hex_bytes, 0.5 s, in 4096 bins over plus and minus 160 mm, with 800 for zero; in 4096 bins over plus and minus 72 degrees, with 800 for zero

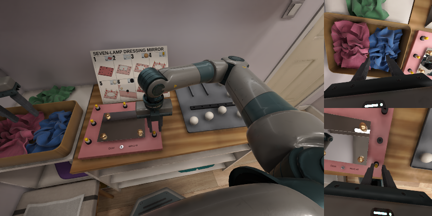R -28 489 297, 0 100 0, 99 0 13, 29. L -569 417 314, 0 100 0, 90 0 43, 60. Base. Head -19 49. Camera 572, 0 76 65, 100 0 0

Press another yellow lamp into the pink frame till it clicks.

9BCD5B778800800800C597FF8067FD800800800884800800800800800
